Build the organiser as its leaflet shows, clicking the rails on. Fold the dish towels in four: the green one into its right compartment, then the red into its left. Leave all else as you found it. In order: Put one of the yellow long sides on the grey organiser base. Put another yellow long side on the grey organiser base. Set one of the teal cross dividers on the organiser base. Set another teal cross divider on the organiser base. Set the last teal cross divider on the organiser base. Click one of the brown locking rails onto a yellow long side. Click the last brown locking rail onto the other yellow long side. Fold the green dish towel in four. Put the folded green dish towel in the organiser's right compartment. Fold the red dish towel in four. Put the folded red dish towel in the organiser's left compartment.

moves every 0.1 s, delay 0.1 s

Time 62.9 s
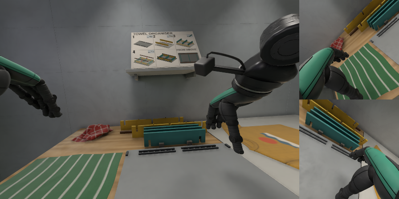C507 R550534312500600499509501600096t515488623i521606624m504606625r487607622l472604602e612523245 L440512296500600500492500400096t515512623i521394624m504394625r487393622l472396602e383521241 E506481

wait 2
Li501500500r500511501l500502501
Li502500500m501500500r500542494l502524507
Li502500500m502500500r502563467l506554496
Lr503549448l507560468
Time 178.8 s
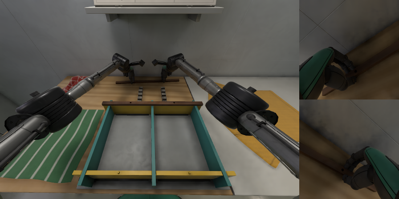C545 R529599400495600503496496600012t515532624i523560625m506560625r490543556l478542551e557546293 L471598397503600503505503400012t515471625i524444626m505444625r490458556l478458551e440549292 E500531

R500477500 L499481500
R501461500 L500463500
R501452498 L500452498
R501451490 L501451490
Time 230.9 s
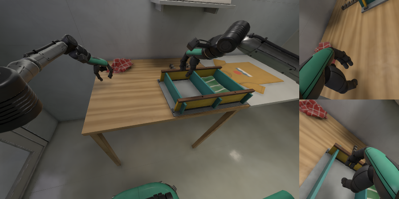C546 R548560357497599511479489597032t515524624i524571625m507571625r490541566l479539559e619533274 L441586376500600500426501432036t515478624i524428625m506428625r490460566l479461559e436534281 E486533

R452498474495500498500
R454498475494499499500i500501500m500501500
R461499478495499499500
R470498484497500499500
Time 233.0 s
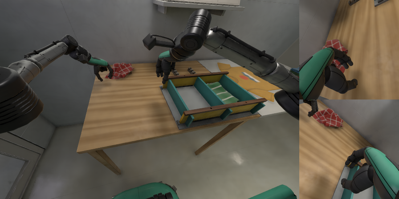C546 R521559342500600500478500598035t514522624i524572625m507572625r490541566l479539559e604535291 L441586376500600500426500432036t515478624i524428625m506428625r490460566l479461559e436534281 E486533

B533499500
B530499499
B525499499
B520499500
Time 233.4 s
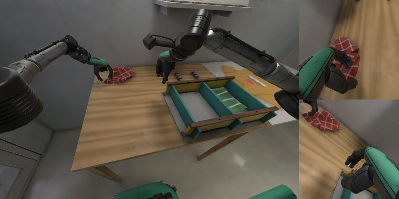C546 R521559341500600500478500598035t514522624i524572625m507572625r490541566l479539559e604535291 L441587376500600500426500432036t515478624i524428625m506428625r490460566l479461559e436534280 E486533

B514500500
R500499498 B508500500
hold
hold
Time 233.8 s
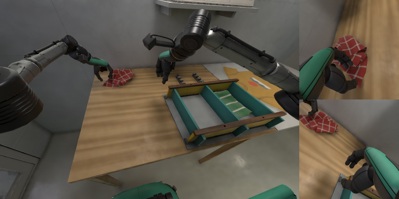C546 R521559341500600500478500598035t514522624i524572625m507572625r490541566l479539559e604535291 L441587376500600500426500432036t515478624i524428625m506428625r490460566l479461559e436534280 E486533

hold
hold
hold
hold
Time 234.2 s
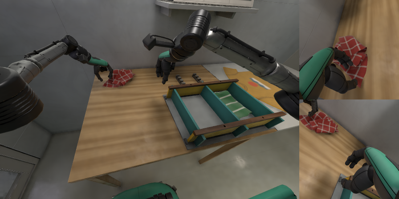C546 R520559342500600500478500598035t514522624i524572625m507572625r490541566l479539559e604535291 L441586376500600500426500432036t515478624i524428625m506428625r490460566l479461559e436534281 E486533

hold
hold
L500499500e486499498
R500499500 L500499500e478499496
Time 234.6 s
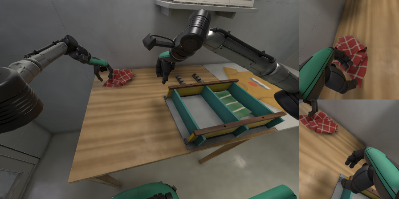C546 R520559342500600500478500598035t514522624i524572625m507572625r490541566l479539559e604535291 L441586376500600500426500432036t515478624i524428625m506428625r490460566l479461559e436534281 E486533

Re499505503 Le476501496
Re499506504 Le480502497
Re498508505 Le481504498
Re498509505 Le483504499
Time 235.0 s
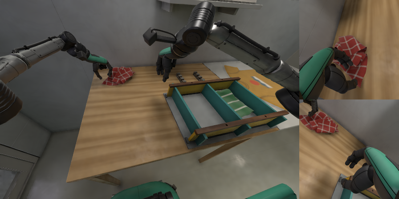C547 R521556340500600500478500598035t514522624i524572625m507572625r490541566l479539559e604534291 L442583375500600500426500432036t515478624i524428625m506428625r490460566l479461559e428531278 E486533

R500499499e498509505 Le485505499
Re498509505 Le487505499
L500499499
R500500500e498506504 L500500499e493504500
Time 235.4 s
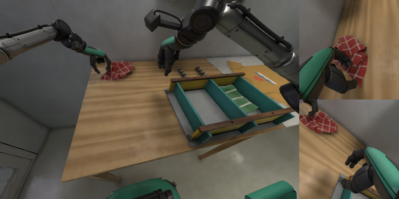C548 R522550337500600500478500598035t514522624i524572625m507572625r490541566l479539559e604531290 L442577373500600501426500432036t515478624i524428625m506428625r490460566l479461559e422527275 E486533

Re499505503 Le494503501
hold
hold
hold
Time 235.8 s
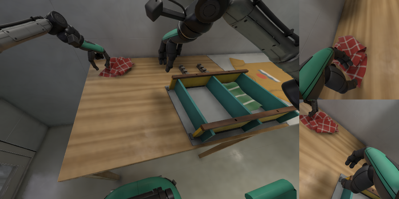C549 R522547336500600500478500598035t514522624i524572625m507572625r490541566l479539559e604530290 L443574371500600500426500433036t515478624i524428625m506428625r490460566l479461559e420525274 E486533

hold
hold
hold
L496508500500501500500
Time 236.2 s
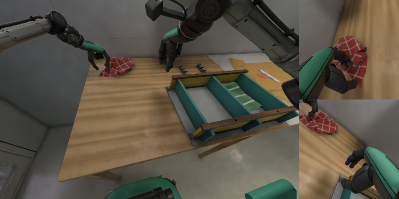C549 R522547336500600500478500598035t514522624i524572625m507572625r490541566l479539559e604530290 L443574371500600501426500433036t515478624i524428625m506428625r490460566l479461559e420525274 E486533

L492519498500502500500
L491527498499503500500
L492528499499503500500
L496523499
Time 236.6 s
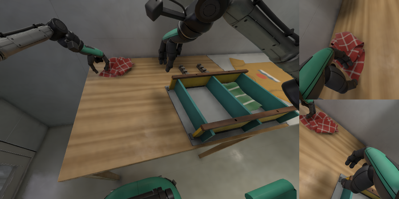C549 R522547336500600500478500598035t514522624i524572625m507572625r490541566l479539559e604530290 L440581371500600500425500434036t515478624i524428625m506428625r490460566l479461559e421529274 E486533

L498517499
L498512499
L499510499
L499508500t500501500
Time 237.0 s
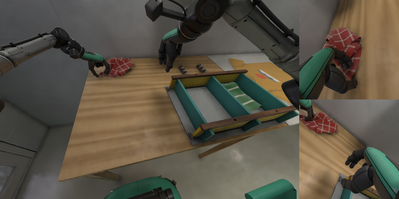C549 R522547336500600501478499598035t514522624i524572625m507572625r490541566l479539559e604530291 L439586371501600500424501435035t515478624i524428625m506428625r490460566l479461559e423533276 E486533

L499507500
Li500500501
Lm500499501
hold
hold
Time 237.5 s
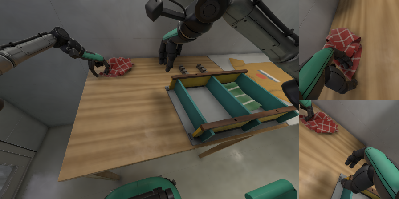C549 R522547336500600500478500598035t514522624i524572625m507572625r490541566l479539559e604530290 L439586371501600500424501436035t515479624i524428625m506428625r490460566l479461559e422532275 E486533

hold
L498506499500500501500
L498505499500500500500i500499501m500498501
hold
Li500499500
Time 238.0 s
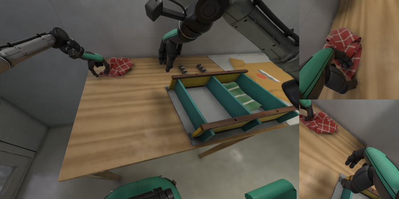C549 R522547336500600500478500598035t514522624i524572625m507572625r490541566l479539559e604530290 L439586371502600501424502436035t515478624i524428626m506428626r490460566l479461559e421532275 E486533

hold
Lt500501501m500499500
hold
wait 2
L500504500499501501500t500502500
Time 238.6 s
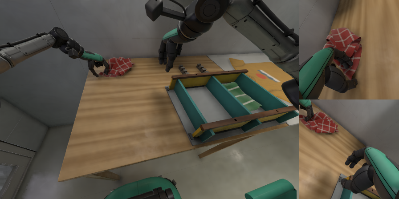C549 R522547336500600500478499598035t514522624i524572625m507572625r490541566l479539559e604530290 L439586371501600501424502436035t515477625i524427626m506427626r490460566l479461559e421532275 E486533

Lt500496500i500505500m500504500
L500504500499500501500t500495500i500506500m500505500
R500500500 Li500506500m500505500
Lt500495500i500507500m500505500
